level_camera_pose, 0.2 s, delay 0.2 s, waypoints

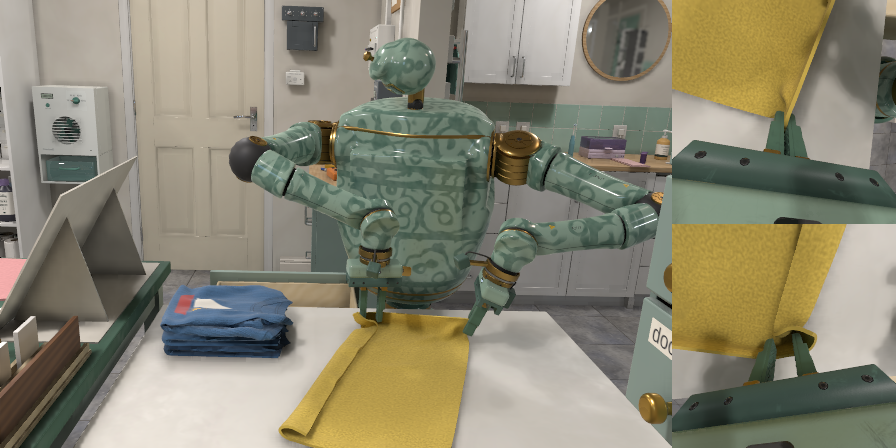R 93 512 1141, -1 100 0, -99 -1 -13, 24. L 293 512 1095, -33 94 12, 17 -6 98, 3. Base. Camera 1346, 1 26 96, 100 -3 0
R523628535499600500401499487024 L573628524467594512517494598003 B500500500

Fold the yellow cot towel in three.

R522628533499600501401499517027 L573628524467594510517495598000
